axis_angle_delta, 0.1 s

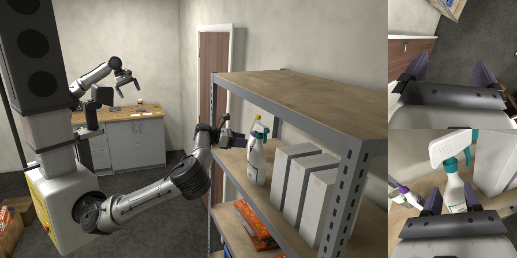R 611 -425 194, 67 -72 -17, -73 -68 0, 47. L 510 277 308, 21 -36 -91, -94 20 -29, 94. Base. Camera -213 -953 631, 66 66 -37, 70 -71 -1

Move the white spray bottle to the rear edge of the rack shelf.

right position: 0.4 -0.6 0.0; rotation: -0.03 -0.01 1.00 0.3
left position: 0.0 0.0 0.0
base: 0.0 0.0 0.0
